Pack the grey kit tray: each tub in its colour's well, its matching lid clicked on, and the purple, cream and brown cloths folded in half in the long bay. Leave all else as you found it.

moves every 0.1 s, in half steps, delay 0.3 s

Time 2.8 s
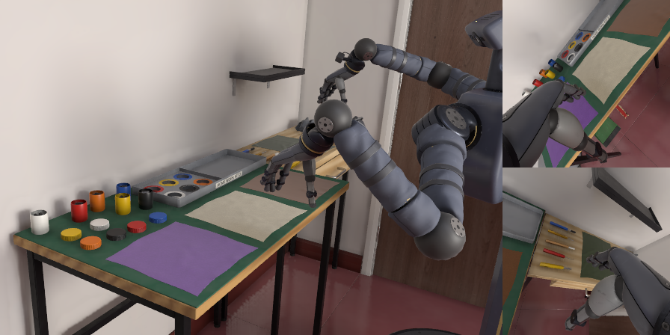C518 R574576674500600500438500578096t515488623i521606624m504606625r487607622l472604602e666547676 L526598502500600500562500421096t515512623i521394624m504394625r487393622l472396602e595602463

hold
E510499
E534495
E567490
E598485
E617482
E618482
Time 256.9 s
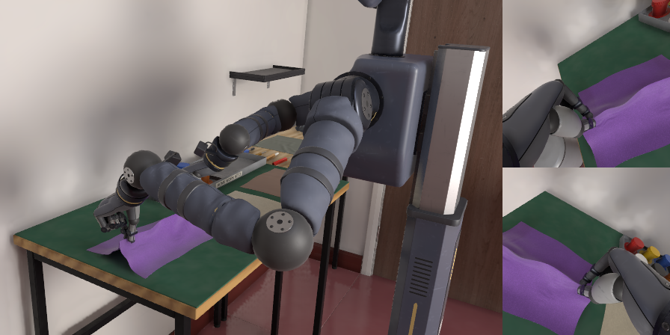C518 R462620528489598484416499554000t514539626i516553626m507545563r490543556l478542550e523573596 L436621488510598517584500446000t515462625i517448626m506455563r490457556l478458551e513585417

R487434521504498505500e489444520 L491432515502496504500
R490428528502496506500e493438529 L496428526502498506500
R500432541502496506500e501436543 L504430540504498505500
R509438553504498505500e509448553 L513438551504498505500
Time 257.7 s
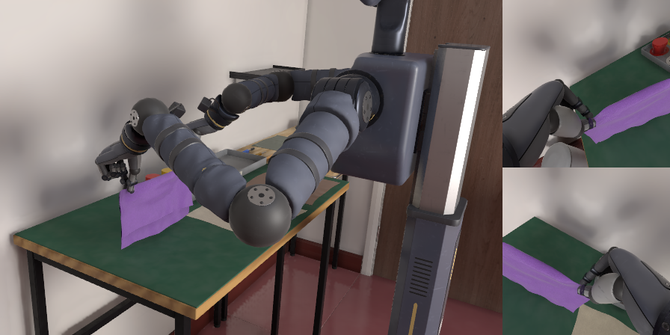C518 R459595540483598487414491551000t514539626i516553626m507545563r490543556l478542550e521554607 L435595499503598521586508449000t515462625i517448626m506455563r490457556l478458551e504575417

R537496573500500500500 L538498575
R537498573 L538498575
R539500573 L539498573
R539500573e553504564 L539498573
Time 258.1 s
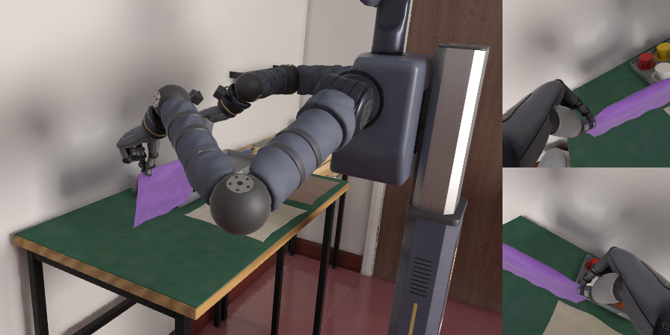C518 R466591556481597488414490550000t514539626i516553626m507545563r490543556l478542550e528550622 L442591514501598522586510450000t515462625i517448626m506455563r490457556l478458551e497573421

R540498574e558504560 L540498574501500502500
R537498573e565504562 L540498574
R537498573 L539496573
R539500573 L539500573
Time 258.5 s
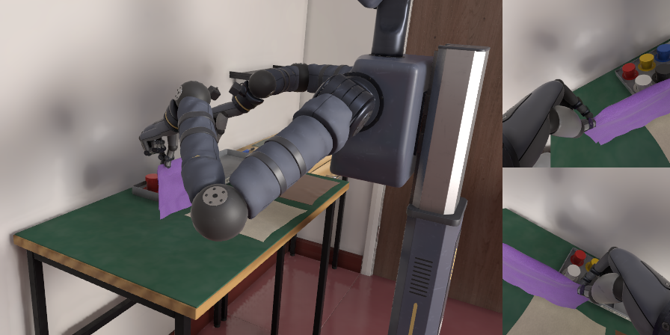C518 R475591572481597488414489550000t514539626i516553626m507545563r490543556l478542550e539550637 L451591530501597523586510450000t515462625i517448626m506455563r490457556l478458551e488582434

R539498573 L539498573
R539500573 L539498573
R539500573501500502500 L539500573
R539498573 L539500573
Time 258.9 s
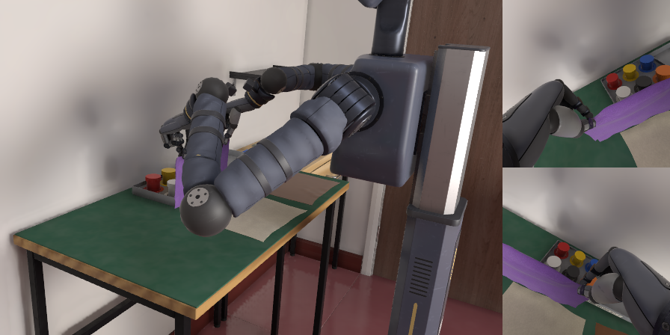C518 R483590588481597488414489550000t514539626i516553626m507545563r490543556l478542550e554551650 L459591546501597523586511450000t515462625i517448626m506455563r490457556l478458551e481589452

R537498573e590506529 L539498573
R537498573 L539498573
R539500573 L539498573501500502500
R539498573 L539498573
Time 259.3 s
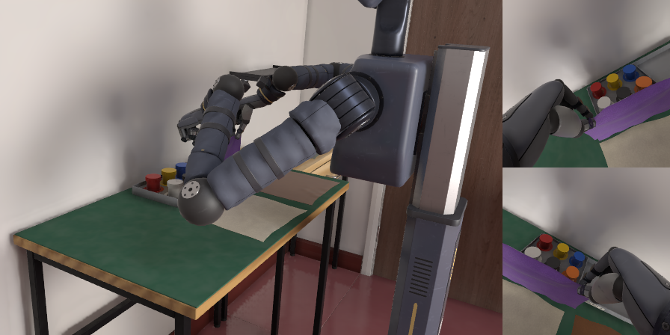C518 R492590606480597488414488550000t514539626i516553626m507545563r490543556l478542550e577551660 L468590564501597523586511450000t516462625i517448626m506455563r490457556l478458551e477593476

R539498573 L538498571
R539498573 L538498571
R537498573 L539500573e504482572
R535498574 L537498573e492462564
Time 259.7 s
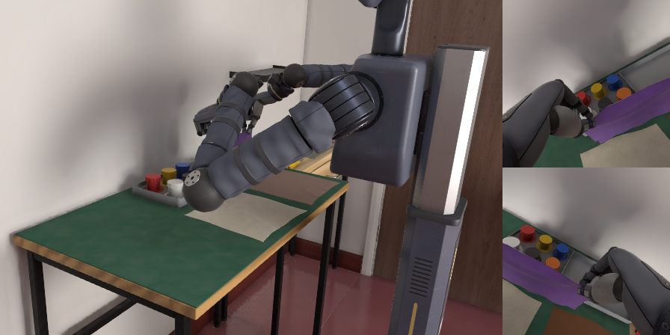C518 R500590620480597488414489550000t514539626i516553626m507545563r490543556l478542550e593550663 L476590578500597523586512450000t516462625i517448626m506455563r490457556l478458551e478594490

R534498575 L533498573e488450559
R530498576 L529498575e490446558
R528498577 L525498576e497450560
R524498579 L522498578e511464563
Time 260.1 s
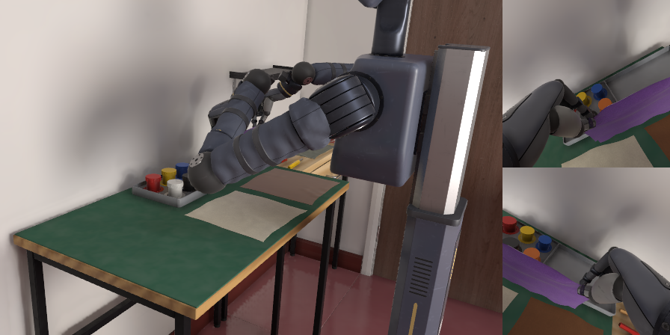C518 R508590636480597488414489550000t514539626i516553626m507545563r490543556l478542550e611548662 L484590594500597523586512450000t516462625i517448626m506455563r490457556l478458551e478589506

R516498580501500502500 L518498579e523476564
R507500579 L509500579e520468557
R495502571 L494502570e504450542
R482504560 L481504558e496446528
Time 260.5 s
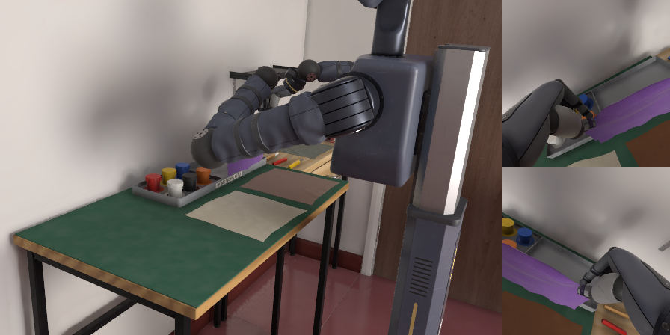C518 R514589653480597488414489550000t514539626i516553626m507545563r490543556l478542550e624546660 L489590611500597523586512450000t516462625i517448626m506455563r490457556l478458551e478579519

R473506544502502499500 L473504544e495454519
R473504533 L472502531e494460511
R479502522 L479502522e494470507
R485500515 L485500515e497482503
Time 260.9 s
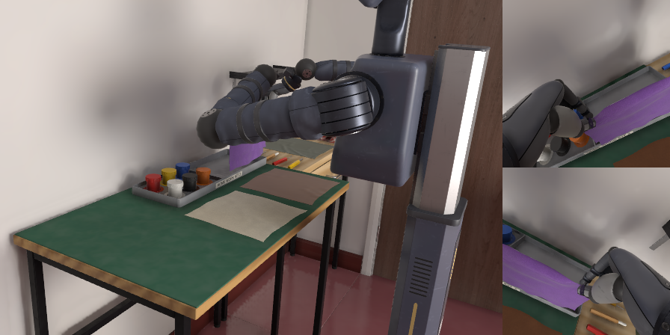C518 R511590669480597488414488550000t514539626i516553626m507545563r490543556l478542550e622547660 L487590627500597523586512450000t516462625i517448626m506455563r490457556l478458551e480568530

R492500508 L492500508e498490501
L496500502
hold
hold
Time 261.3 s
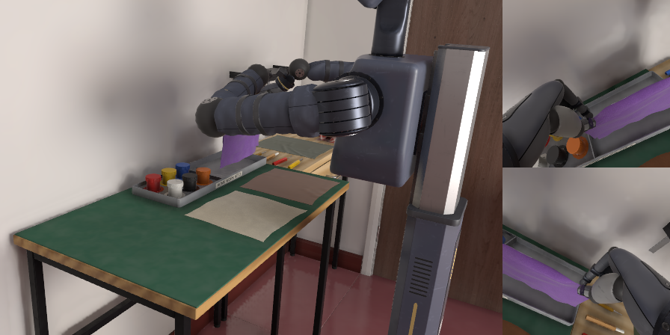C518 R507591673480597489414488550000t514539626i516553626m507545563r490543556l478542550e619547661 L483591631500597523586512450000t516462625i517448626m506455563r490457556l478458551e479563531

hold
hold
hold
hold
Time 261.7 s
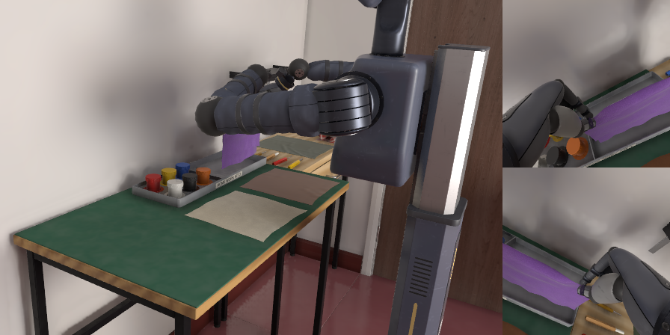C518 R507591673480597489414488550000t514539626i516553626m507545563r490543556l478542550e619547661 L483591631500597523586512450000t516462625i517448626m506455563r490457556l478458551e479563531

hold
hold
hold
hold
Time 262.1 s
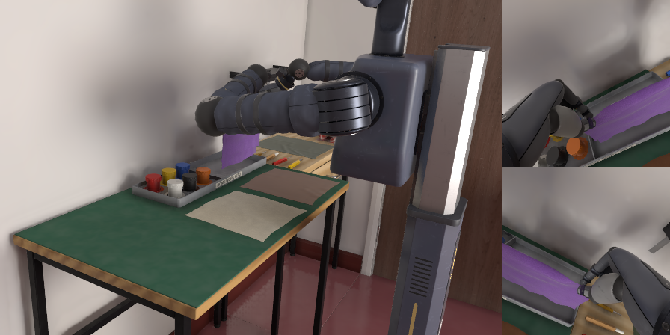C518 R507591673480597489414488550000t514539626i516553626m507545563r490543556l478542550e619547661 L483591631500597523586512450000t516462625i517448626m506455563r490457556l478458551e479563531

hold
hold
hold
hold
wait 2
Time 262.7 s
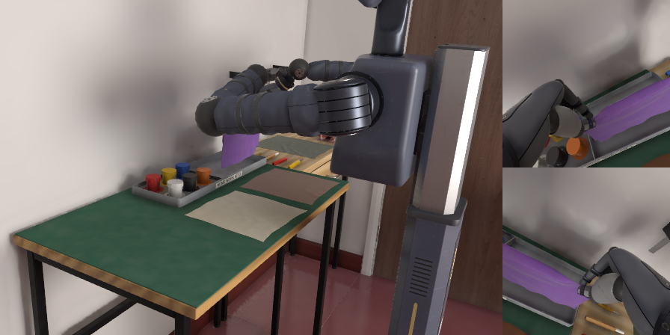C518 R507591673480597489414488550000t514539626i516553626m507545563r490543556l478542550e619547661 L483591631500597523586512450000t516462625i517448626m506455563r490457556l478458551e479563531

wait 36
R502504499 L501504497
R502508499 L503508497e495490498
R503514497499500498500 L505514496e495488498
R507518495 L505516496e495488498
R508522494 L507522495499500498500e494488496
R508526494497500499500 L508526494497500497500e495484498
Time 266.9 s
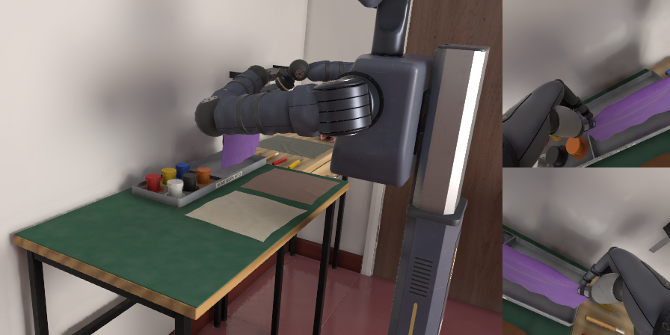C518 R508592673480597489414488550000t514539626i516553626m507545563r490543556l478542550e619547661 L483592630500597523586512450000t516462625i517448626m506455563r490457556l478458551e479562531

R505528496 L505528496e495482498
R500528500499500498500 L497528499e497488497
R489524505 L489522505e499496498
R480518510 L482518510e501498502
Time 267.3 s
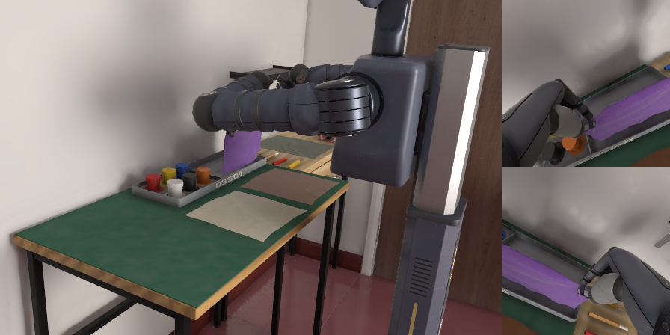C518 R509597671481597488414490550000t514539626i516553626m507545563r490543556l478542550e620548661 L485597629501598522586510450000t516462625i517448626m506455563r490457556l478458551e477558530

R480514510 L480514510e503506501
R484508509 L482508510e503506501
R488506507 L488506507e503504501
R493506503 L493506503e501500502
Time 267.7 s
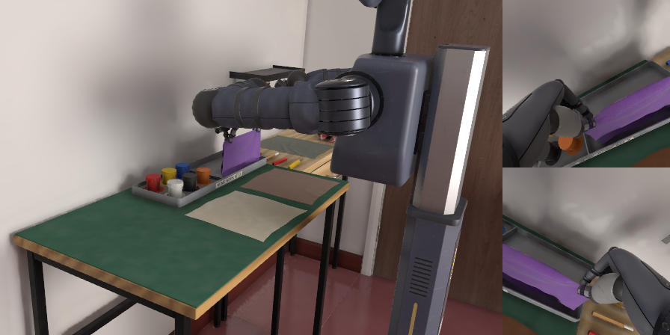C518 R507602672482597488414490550000t514539626i516553626m507545563r490543556l478542550e617549661 L483602630501598522586510450000t516462625i517448626m506455563r490457556l478458551e477558530

R496502502 L496502502
hold
hold
hold
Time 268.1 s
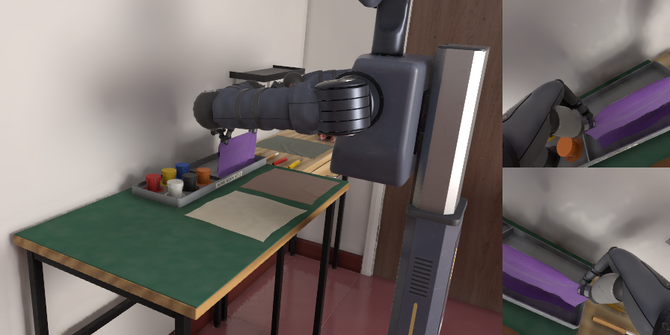C518 R504603674482597487414490550000t514539626i516553626m507545563r490543556l478542550e614550662 L480603632501598522586510450000t516462625i517448626m506455563r490457556l478458551e478558531

hold
hold
hold
hold
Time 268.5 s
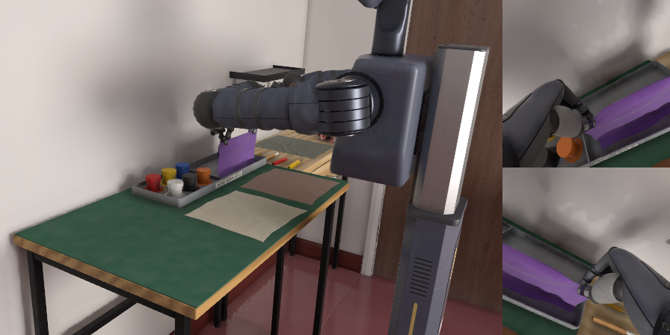C518 R504604674481597488414490550000t514539626i516553626m507545563r490543556l478542550e614550662 L480603632501598522586510450000t516462625i517448626m506455563r490457556l478458551e478558531

hold
hold
hold
hold
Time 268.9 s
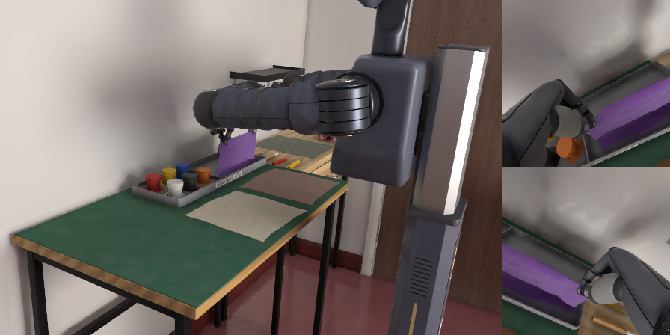C518 R504604674481597488414490550000t514539626i516553626m507545563r490543556l478542550e614550662 L480603632501598522586510450000t516462625i517448626m506455563r490457556l478458551e478558531

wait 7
R504500498 L503500497
R507502495 L507502495
R510502494 L510502494
R514504492 L514504492
R516508491 L519508488
R514514492 L519510488
R504518498 L508516494
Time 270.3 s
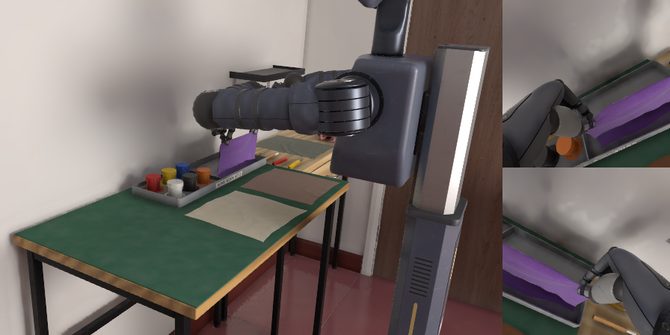C518 R505604673482597487414490550000t514539626i516553626m507545563r490543556l478542550e615550662 L481604631501598522586510450000t516462625i517448626m506455563r490457556l478458551e478559531

R494520502 L498522501
R486518508 L490520506
R480514510 L482516510
R478512509 L479514511
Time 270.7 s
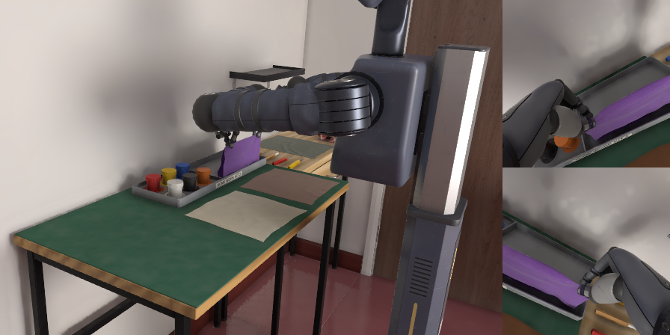C518 R508607672481597488414490550000t514539626i516553626m507545563r490543556l478542550e618550661 L485606629501598522586510450000t516462625i517448626m506455563r490457556l478458551e477560530

R480510510 L479512511
R482508510 L482510510
R486508508 L486508508
R490506506 L490504506
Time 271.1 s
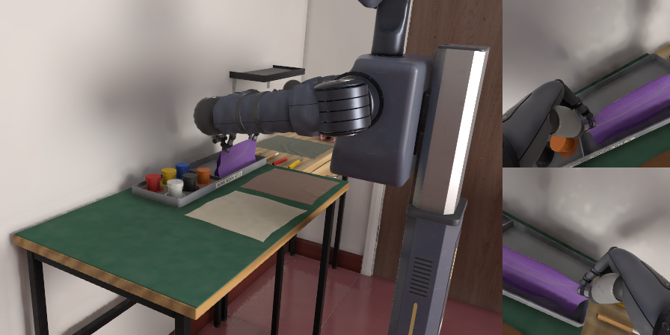C518 R504611674482597487414490550000t514539626i516553626m507545563r490543556l478542550e612552662 L481610632501598522586510450000t516462625i517448626m506455563r490457556l478458551e479563531

R493504505 L493502505
L496502502
hold
hold
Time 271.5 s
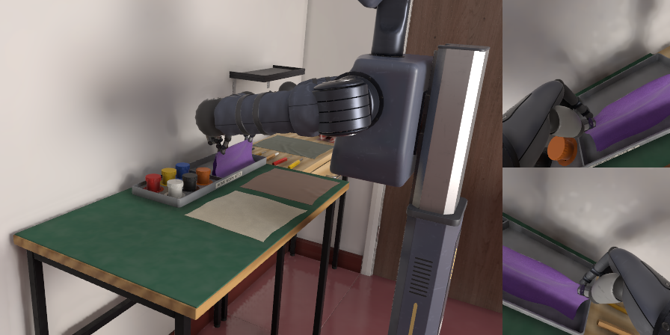C518 R501612676482597487414490550000t514539626i516553626m507545563r490543556l478542550e610553662 L478612633501598522586510450000t516462625i517448626m506455563r490457556l478458551e479563531

hold
R496502502 L496502502
R491506504 L493506505
R487512505499500498500 L488512507499500498500
R484516509498500496500 L484516509498500496500e505498507
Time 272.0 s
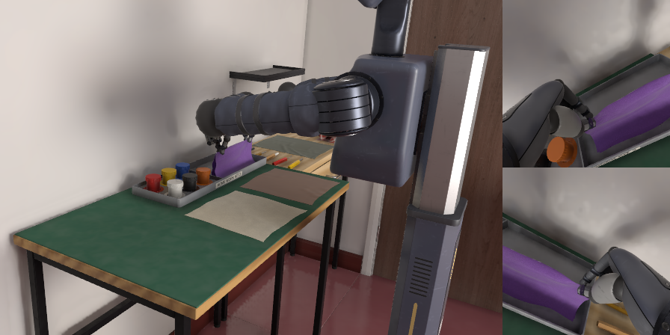C518 R501612676482597488414490550000t514539626i516553626m507545563r490543556l478542550e609553662 L477612634501598522586510450000t516462625i517448626m506455563r490457556l478458551e479563531

R479518513 L480520510
R476522515498500496500 L477522512498500496500
R476524515498500496500 L478524514498500496500
R477526512498500496500e463504500 L478524514498500496500
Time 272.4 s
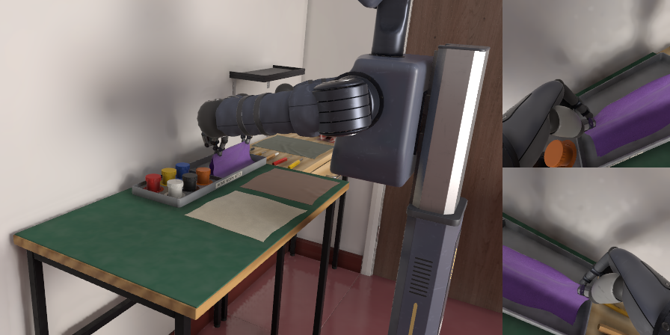C518 R498615678483598487414492550000t514539626i516553626m507545563r490543556l478542550e606554663 L475615635503598521586508450000t516462625i517448626m506455563r490457556l478458551e480564533

R479526511498500496500 L477526512498500496500
R478524514498500496500 L477526512498500496500
R479528513498500496500 L479528511498500496500
R480528510498500496500 L481528512498500496500
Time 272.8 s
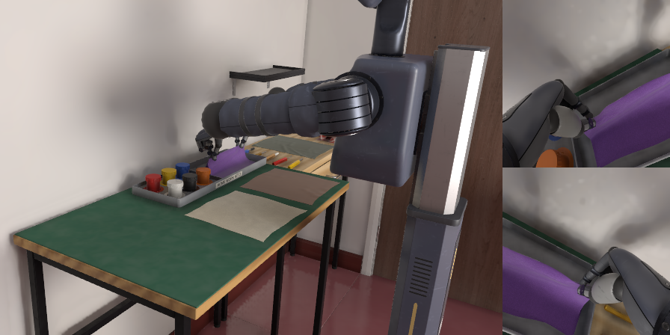C518 R492621681486598485414495550000t514539626i516553626m507545563r490543556l478542550e596556663 L469621638506598519586505450000t516462625i517448626m506455563r490457556l478458551e484566536

R484526509 L482524510
R486520508499500498500 L486518508499500498500
R492514506 L491514504
R494510502499500498500 L494512502
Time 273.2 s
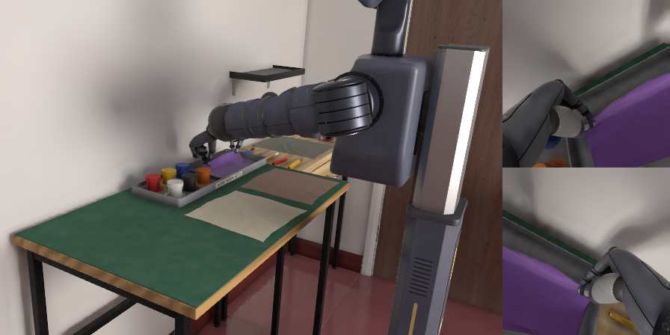C518 R489626683489598484413498550000t514539626i516553626m507545563r490543556l478542550e591559662 L465626641509598518586502450000t516462625i517448626m506455563r490457556l478458551e487568539

R496506502 L496506502
hold
hold
hold
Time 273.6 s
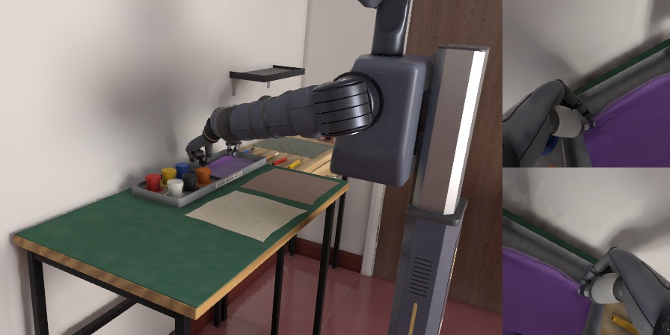C518 R486630684490598483413500550000t514539626i516553626m507545563r490543556l478542550e587561661 L463630642510598517586500450000t516462625i517448626m506455563r490457556l478458551e490569541

hold
hold
hold
hold
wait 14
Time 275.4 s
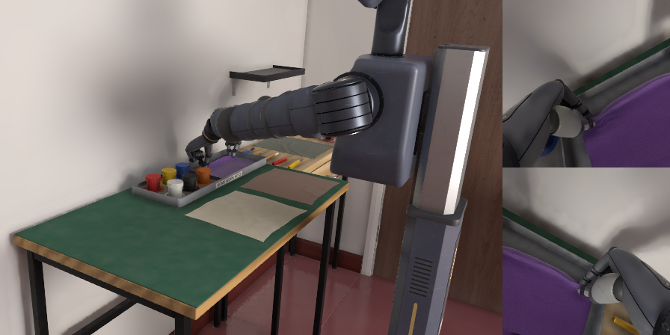C518 R486630685490598483413500550000t514539626i516553626m507545563r490543556l478542550e587561661 L463630642509598518586501450000t516462625i517448626m506455563r490457556l478458551e491569542

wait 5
Rt502520493i503481492l500500501 Lt501480493i503519492
Rt502504498i501497498m500499504r500499503 Lt500495497i501502498m500501504r500502502l500501501
Rt500482500i498519501m500500507r500499504l501498505 Lt499517500i498479501m500501509r500501505l501502505
Rt500471499i497529499m500499510r500498508l501498508 Lt499528499i497469499m500499508r500502509l501502508
Rt500472499i498528499r500499504l501498506 Lt499527500i498472500m500500503l501502506
Rt500485499i499514499r500500502l500499504 Lt500514499m500500502r500501505l500501504
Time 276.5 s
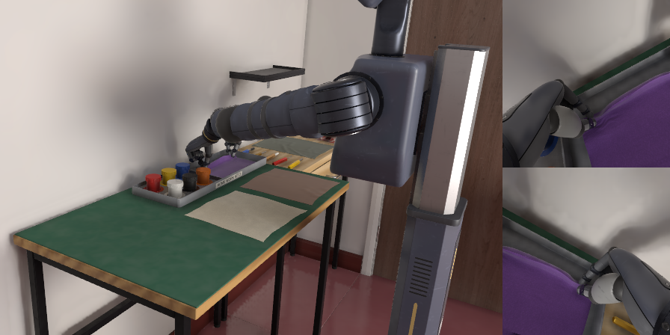C518 R486630685490598483413500550000t515539625i518554626m507544565r490542557l478542552e587561661 L463630642509598518586501450000t516462625i518447626m507456565r490458557l478459552e491569542

Rr500500502 Li500497500m500501503
Rt500499500
Rr500500502
Rr500500502
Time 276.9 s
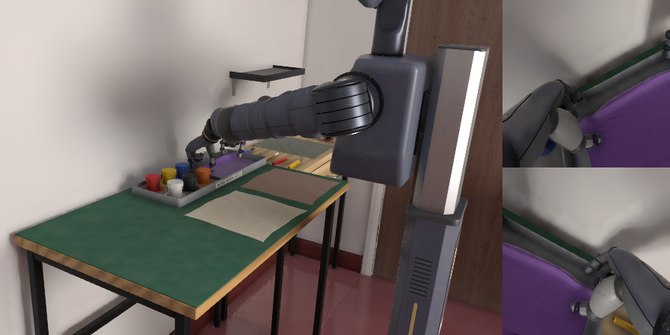C518 R486630685490598483413500550037t515511624i515583625m507543574r490541563l478539559e587561661 L463630642509598518586501450038t515489624i515417626m507456572r490460566l479461559e491569542

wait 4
R500498500 L500498500499500498500
R502490499 L500492500
R504482498 L502482499
R504474498 L503474497
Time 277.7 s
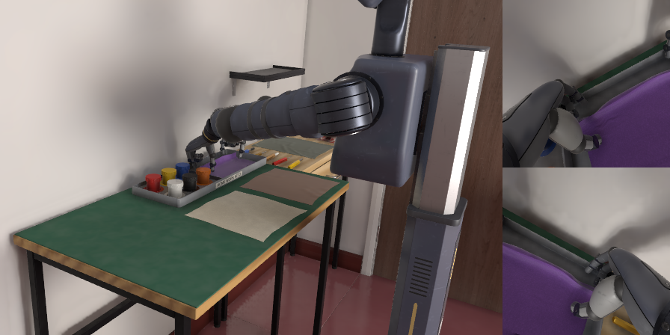C518 R486630685490598483413500550038t515510624i515584626m507543574r490541566l478539560e587561661 L463630642510598517586501450038t515490624i515417626m507457574r490460566l479461560e491569542

R507468495 L507468495501500502500
R515462489501500502500 L511464491
R522460486 L519460488501500502500e474480480
R526458485501500502500 L522458486501500502500e475476482
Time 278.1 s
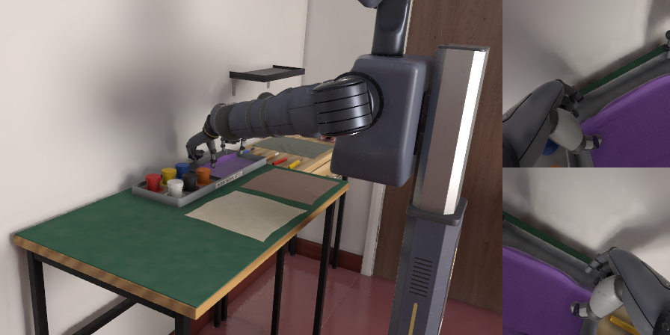C518 R487626684490598483413500550038t515510624i515584626m507543574r490541566l478539560e588560661 L464626642510598517586500450038t515490624i515417626m507457574r490460566l479461560e490568541

R524462485501500502500 L522462486501500502500
R521470487501500502500 L519470488
R516476491 L516476491500500500500
R512480493 L510480494
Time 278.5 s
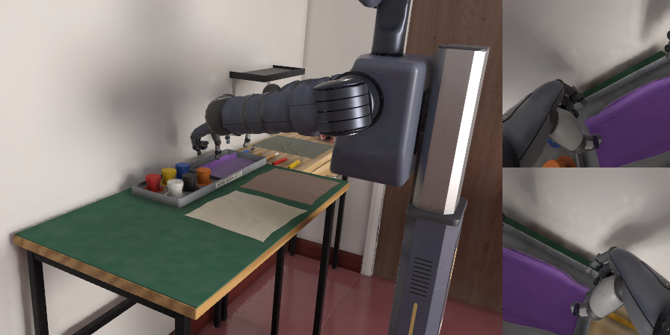C518 R491617682488598484413498550038t515510624i515584626m507543574r490541566l478539560e595555663 L467617639508598518586502450038t515490624i515417626m507457574r490460566l479461560e484564537

R508486494 L507486497
L504494498500500500500
hold
hold
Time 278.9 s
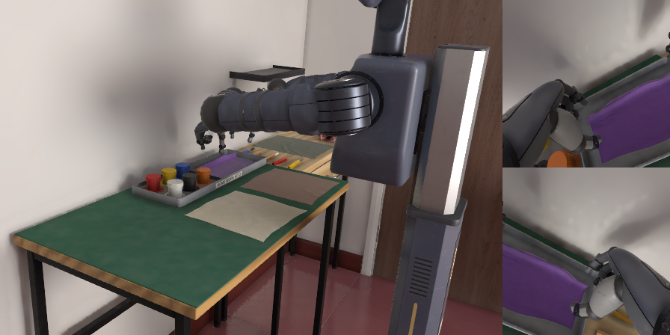C518 R495612680488598484414497550038t515510624i515584626m507543574r490541566l478539560e600553663 L471612638508598519587503450038t515490624i515417626m507457574r490460566l479461560e482561535

R500504500 L499506498
R502508499499500498500 L501510497499500498500
R502516499498500496500 L503516497498500494500
R503520501496500495500 L503520497497500493500
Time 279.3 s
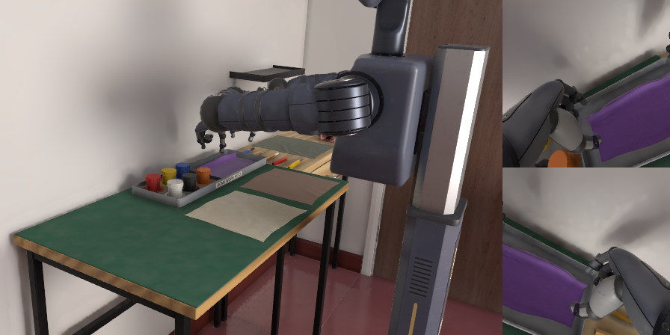C518 R495612680488598484413497550038t515510624i515584626m507543574r490541566l478539560e601553663 L471612637507598518587503450038t515490624i515417626m507457574r490460566l479461560e482561535

R503526503495500493500 L503526497495500493500
R503528503496500491500 L503528497495500493500
R503530501496500491500 L505530496496500491500
R503532501494500492500 L504532494496500491500
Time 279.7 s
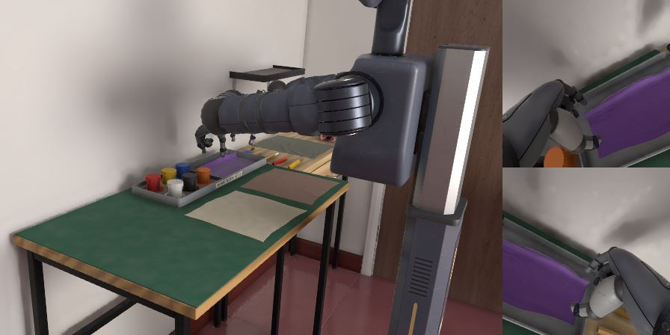C518 R496616680491598482413501550038t515510624i515584626m507543574r490541566l478539560e600554663 L471616637511598517587498450038t515490624i515417626m506457574r490460566l479461560e482563535

R502532504495500493500 L498532496496500495500
R495530504498500496500 L492532501497500497500
R490528506 L488528507
R486526508 L484526509
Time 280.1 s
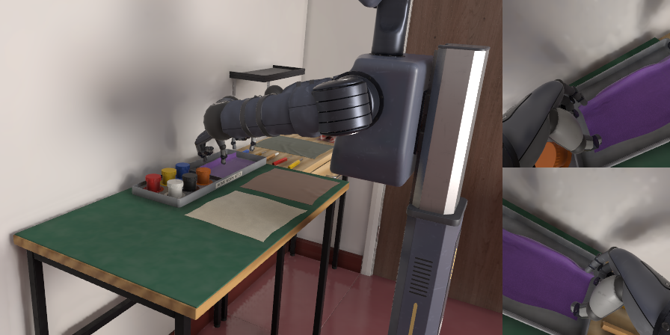C518 R497623680497598478414509550038t515510624i515584626m507543574r490541566l478539560e596556663 L472623636517598513586492450038t515490624i515417626m507457574r490460566l479461560e484566536

R486522508 L483522507
R488516507 L486516508
R489510505 L490510506
R493508505 L493506503
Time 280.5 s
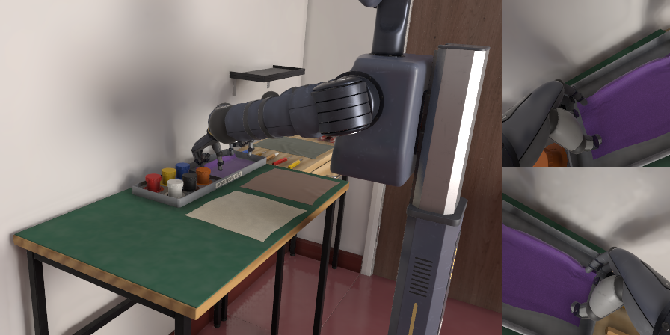C518 R494629682498597478414510550038t515510624i515584626m507543574r490541566l478539560e592558662 L469629637518598512586490450038t515490624i515417626m507457574r490460566l479461560e487569538

R496504502 L496504502
Li500499499
hold
hold
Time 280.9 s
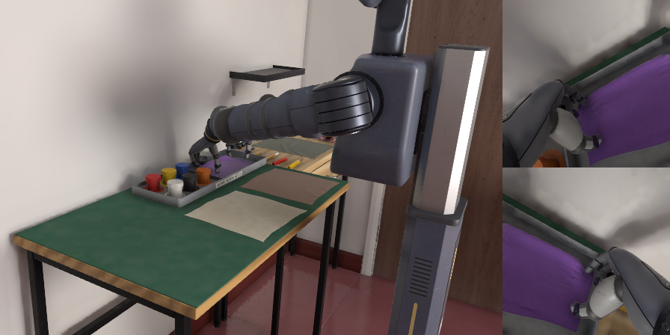C518 R492631683498598478414510550038t515510624i515583626m507543574r490541566l478539560e589560661 L467631638518598512586490450038t515490624i515417626m506457574r490460566l479461560e489569540

hold
R500494500 L498494501
R500488500 L498488501
R500480500 L500480500
R500476500 L501474497e487482495
R503470497 L506468498
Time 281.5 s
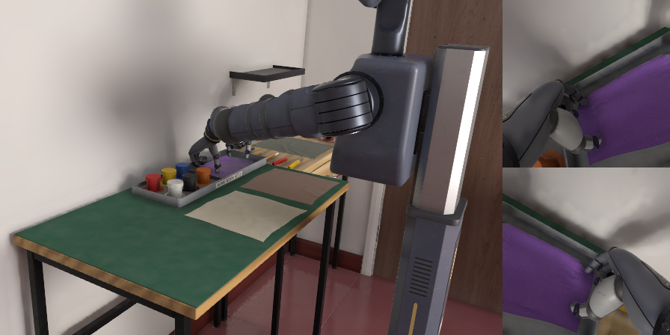C518 R492631683498598478414510550038t515510624i515583626m507543574r490541566l478539560e589560661 L467631638518598512586490450038t515490624i515416625m507457574r490460566l479461560e490569540

R508464492501500502500 L507466497501500502500
R511462489502500504500 L511464495503500503500
R514466488502500504500 L515466494503500503500
R514472488502500504500 L517470495502500504500
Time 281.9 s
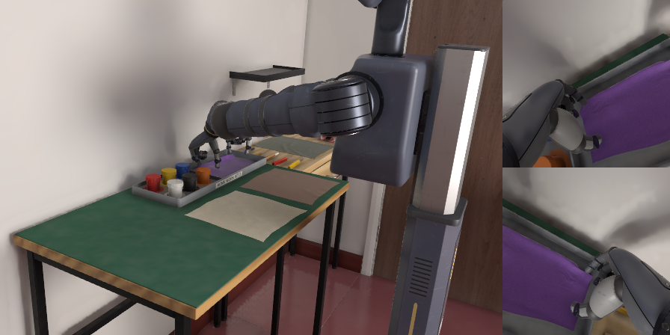C518 R492626683498598478414510550038t515510624i515583626m507543574r490541566l478539560e590558662 L468626638518598512586490450038t515490624i515416625m507457574r490460566l479461560e487566539

R511478489502500504500 L513476495502500504500
R508484492 L509484496
R505488496 L506488498
R503492497 L502494499500500500500
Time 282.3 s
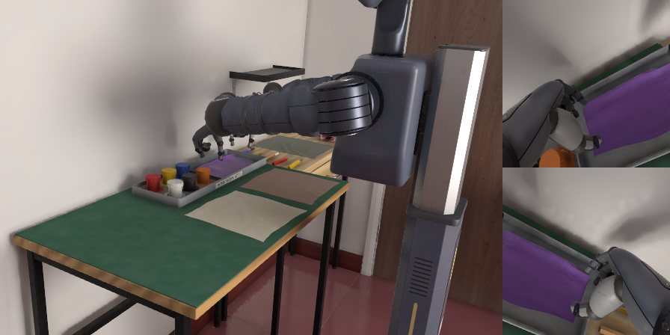C518 R495618680495598480414506550038t515510624i515583626m507543574r490541566l478539560e597555663 L471618637515598514587494450038t515490624i515416625m507457574r490460566l479461560e483563536

L502498499
R500500500
L500500500
R501500497 L499500498
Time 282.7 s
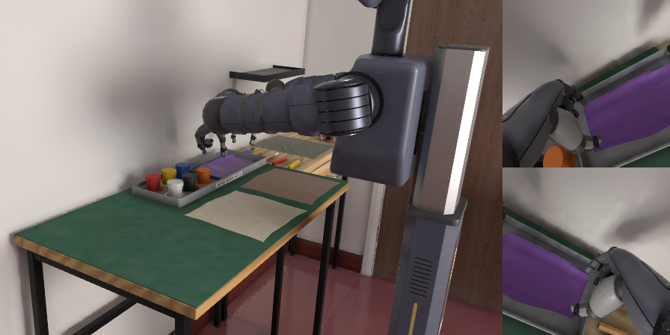C518 R496615679494598480414505550038t515510624i515583626m507543574r490541566l478539560e598554663 L472616637514598515587495450038t515490624i515416625m507457574r490460566l479461560e483563536

R505498491501500502500 L506498493
R514498486 L514498486501500502500
R522498475503500501500e524490501 L522498475
R527496467e530488500 L528496469501500502500
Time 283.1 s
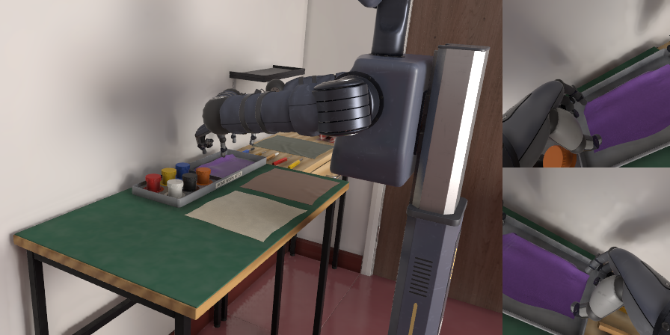C518 R496615679494598480414505550038t515510624i515583626m507543574r490541566l478539560e598554663 L472616637514598515586495450038t515490624i515416625m507457574r490460566l479461560e483563536

R534492457501500502500e540490498 L535494459501500502500e476498469
R542494450502500504500 L543494452501500502500e475498465
R549494441 L550492444501500502500e476500463
R552494433501500502500 L554494436502500504500e477504460
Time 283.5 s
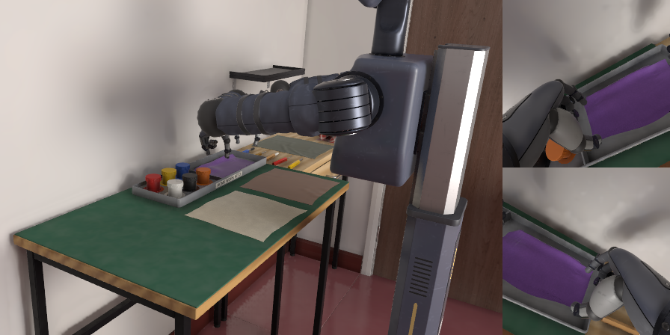C518 R500615674493598481414504550038t515510624i515583626m507543574r490541566l478539560e604552663 L476615632513598515587496450038t515490624i515416625m507457574r490460566l479461560e480564532

R543496426501500502500 L545498427e474504453
R531504418501500502500 L530504420500502500500
R512510415 L508510416
R497514415 L494516414
